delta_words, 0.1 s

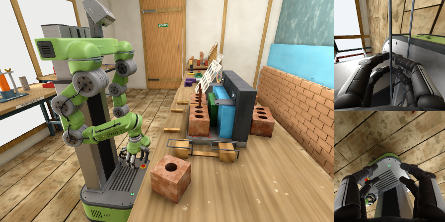R -172 597 681, 0 100 0, -63 0 -78, 49, tips 18 -32 146, 18 32 147, -18 32 147, -18 -32 147. L -405 857 1080, -84 53 7, 53 85 -5, 0, tips 18 6 146, 18 -2 145, -18 -4 146, -18 6 145. Base. Camera 1167, -1 40 92, 100 3 0

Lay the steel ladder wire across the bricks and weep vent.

R right 0 close 1t500500500i500500500m500500500r500500500 L right 11 up 11 near 2 tipaway 0t500478487i500529481m500531480r500470481 B500500500
